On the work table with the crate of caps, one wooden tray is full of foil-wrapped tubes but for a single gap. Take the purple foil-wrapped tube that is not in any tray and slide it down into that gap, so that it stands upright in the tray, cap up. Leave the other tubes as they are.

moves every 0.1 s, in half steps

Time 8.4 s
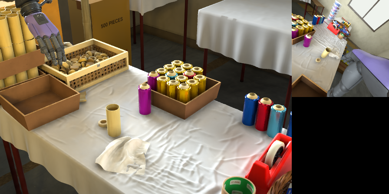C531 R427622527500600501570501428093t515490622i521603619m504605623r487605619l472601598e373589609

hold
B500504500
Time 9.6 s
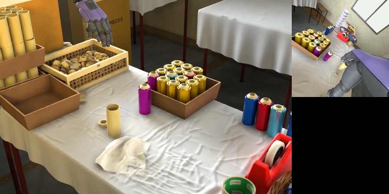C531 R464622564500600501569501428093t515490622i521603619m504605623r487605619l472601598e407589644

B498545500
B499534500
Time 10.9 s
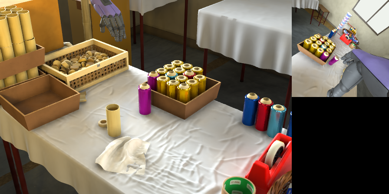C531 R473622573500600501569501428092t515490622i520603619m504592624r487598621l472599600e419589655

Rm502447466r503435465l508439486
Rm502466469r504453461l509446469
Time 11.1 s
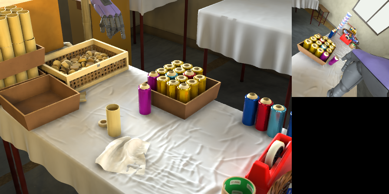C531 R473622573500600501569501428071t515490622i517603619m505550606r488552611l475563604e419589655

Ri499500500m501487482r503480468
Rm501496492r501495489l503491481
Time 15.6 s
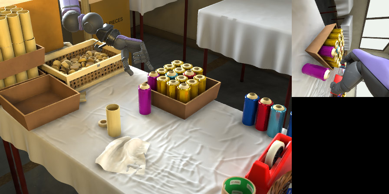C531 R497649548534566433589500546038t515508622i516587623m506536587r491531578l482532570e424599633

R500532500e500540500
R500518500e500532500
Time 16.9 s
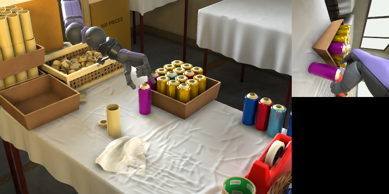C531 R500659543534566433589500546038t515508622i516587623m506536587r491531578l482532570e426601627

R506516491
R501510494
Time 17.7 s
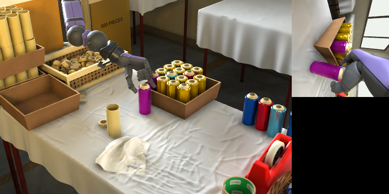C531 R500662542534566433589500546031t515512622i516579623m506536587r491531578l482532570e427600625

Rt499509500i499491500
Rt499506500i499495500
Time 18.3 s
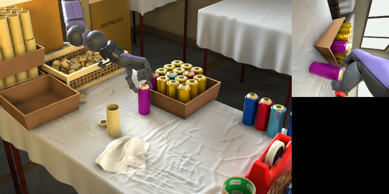C531 R500662542534566433589500546024t515513622i515569623m506536586r491531578l482532570e427600625

Rt500507499i501492499m500498496r500499496
Rm500498496r500499496l501499496
Rt500505499m501498496r500499496l501500497
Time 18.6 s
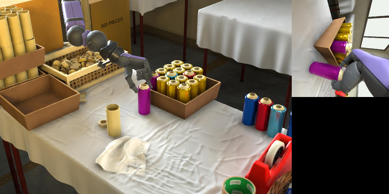C531 R500662542534566433589500546023t515513622i515568623m506534583r491530575l482531566e427600625

Rm501499496r500499496l501500497
R502498499m500499496r500499496l501500498
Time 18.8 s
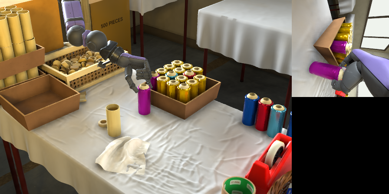C531 R500662542534566433589500546022t515514622i516569623m507533580r491530572l483531563e427600625

R500482500
R500462500m500500497r500500496l501500499
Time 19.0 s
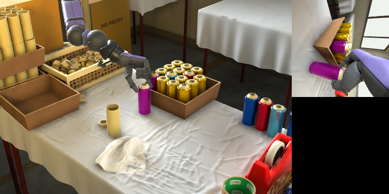C531 R501660542534566433589500546022t515514622i516569623m507533578r492529570l483531562e427600625

R500438500
R502418499500504500500
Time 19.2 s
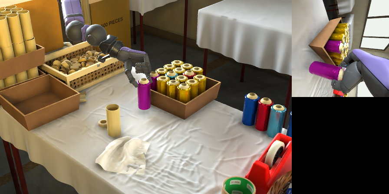C531 R500654542534566433589500546022t515514622i516569623m507533576r492529569l483531561e426601626

R503402500500510500500
R509398506500514500500
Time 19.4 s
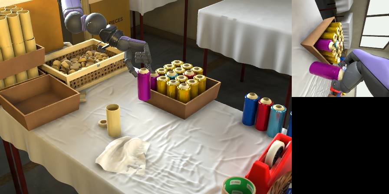C531 R501643542532566432590500543022t515514622i516569623m507533576r492529569l483531561e426602628

R530400511500514500500
R554414518499516498500
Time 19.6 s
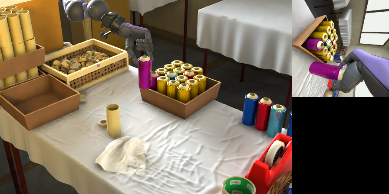C531 R503632543528566431593501538022t515514622i516568623m507533576r492529569l483531561e427603630

R580440527500516497500
R596468535502516499500
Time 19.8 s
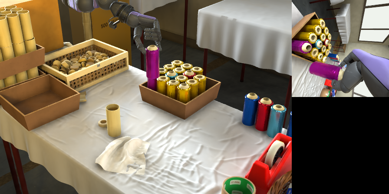C531 R511625545524566429595500532022t515514622i516568623m507533576r492529569l483531561e431603632

R606486536500516500500
R607496537497516500500
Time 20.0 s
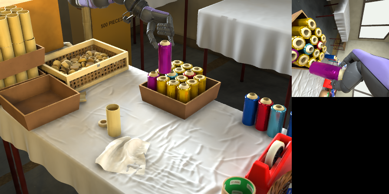C531 R522623549520567428597500526022t515514622i516569623m507533576r492529569l483531561e437604635

R605500539497516500500
R605500539500516500500
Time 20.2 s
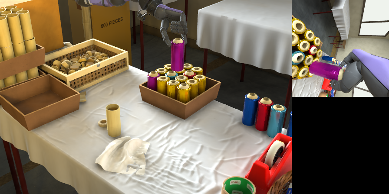C531 R531624552516566427598500522022t515514622i516569623m507533576r492529569l483531561e443603639

R607502537500516500500
R603506535498516501500
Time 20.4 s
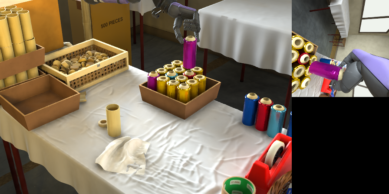C531 R545624557511567427599500514022t515514622i516569623m507533576r492529569l483531561e451601641

R588512531498512501500
R569518525497508500500
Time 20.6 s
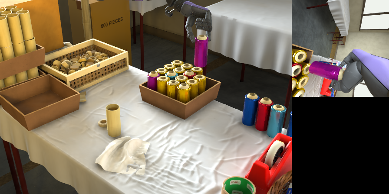C531 R555625561507567426600500509022t515514622i516569623m507533576r492529569l483531561e458598643

R545524515
R526524509
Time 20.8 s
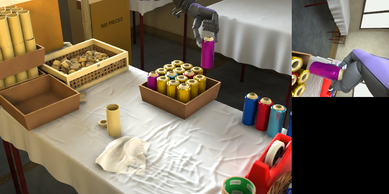C531 R560627563506566425600500508022t515514622i516569623m507533576r492529569l483531561e462596644

R511518502500500500500
R504512502
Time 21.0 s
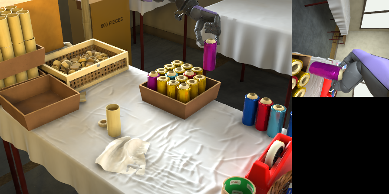C531 R561629563506566425600500508022t515514622i516569623m507533576r492529569l483531561e463595644

hold
hold
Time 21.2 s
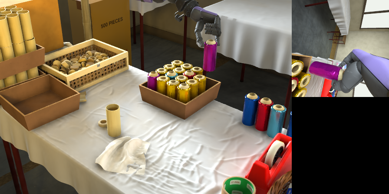C531 R562630563506566425600500508022t515514622i516569623m507533576r492529569l483531561e463595644

hold
hold
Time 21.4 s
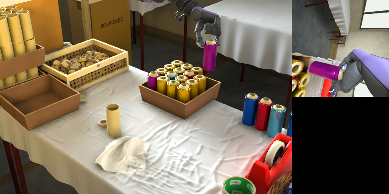C531 R562630563506566425600500508022t515514622i516569623m507533576r492529569l483531561e463595644

hold
R499500498
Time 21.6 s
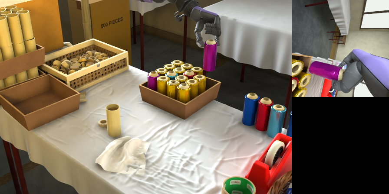C531 R561630563506566425600500508022t515514622i516569623m507533576r492529569l483531561e463595644

hold
hold
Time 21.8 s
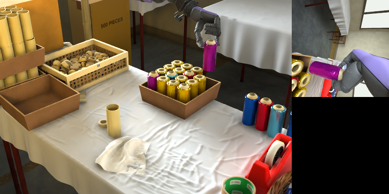C531 R561630563506566425600500508022t515514622i516569623m507533576r492529569l483531561e463595644

hold
hold
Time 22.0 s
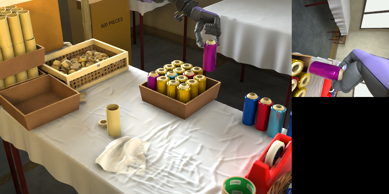C531 R561630563506566425600500508022t515514622i516569623m507533576r492529569l483531561e463595644

R500504500501500502500
R499508498
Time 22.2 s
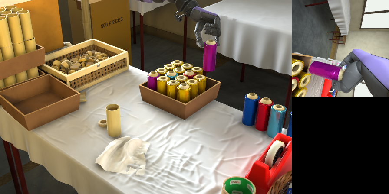C531 R561631563506567426600500508022t515514622i516569623m507533576r492529569l483531561e463595644

R499510498501500502500
R497512500
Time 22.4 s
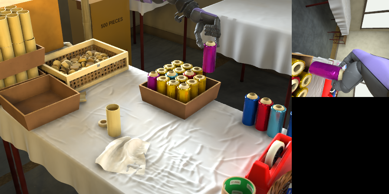C531 R561631563505567426600501508022t515514622i516569623m507533576r492529569l483531561e463595643

R499512498
R499512498
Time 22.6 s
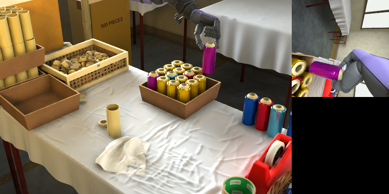C531 R561633563505567426600501508022t515514622i516569623m507533576r492529569l483531561e463595643

R500508500
R501508502
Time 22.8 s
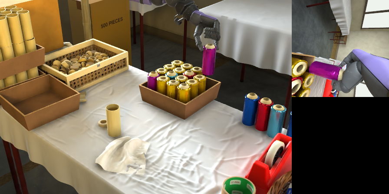C531 R561634563505567426600501508022t515514622i516569623m507533576r492529569l483531561e463595643

R500510500
R500510500
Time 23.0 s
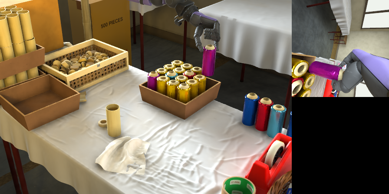C531 R561635563505567426600501508022t515514622i516569623m507533576r492529569l483531561e463595643

R500510500
hold
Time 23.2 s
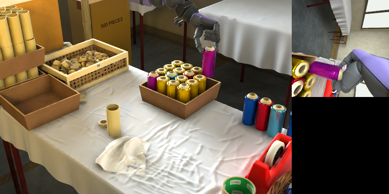C531 R561636563505567426600501508022t515514622i516569623m507533576r492529569l483531561e463595643

hold
hold
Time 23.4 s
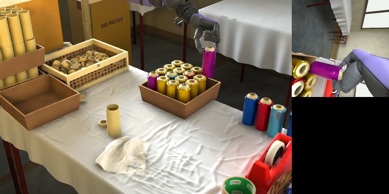C531 R561636563505567426600501508022t515514622i516569623m507533576r492529569l483531561e463595643

R500514500
R500528500
